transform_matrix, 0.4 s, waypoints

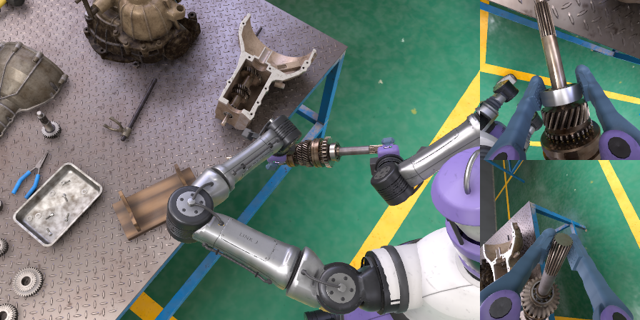R 400 31 1035, 72 -31 -62, -67 -13 -73, 13. L 485 309 903, 22 6 -97, 96 -21 20, 43. Camera -148 455 2168, 45 -4 -89, -14 -99 -3
right matrix: -0.147 -0.675 0.723 0.400 -0.941 -0.131 -0.313 0.031 0.306 -0.726 -0.616 1.035; gripper: 0.013
left matrix: 0.193 0.957 0.216 0.485 0.976 -0.209 0.059 0.309 0.101 0.199 -0.975 0.903; gripper: 0.043

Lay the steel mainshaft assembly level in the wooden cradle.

right matrix: -0.007 -0.512 0.859 0.443 -0.914 -0.346 -0.213 0.035 0.407 -0.786 -0.465 1.035; gripper: 0.000
left matrix: 0.048 0.969 0.241 0.493 0.999 -0.048 -0.008 0.309 0.004 0.241 -0.970 0.883; gripper: 0.033
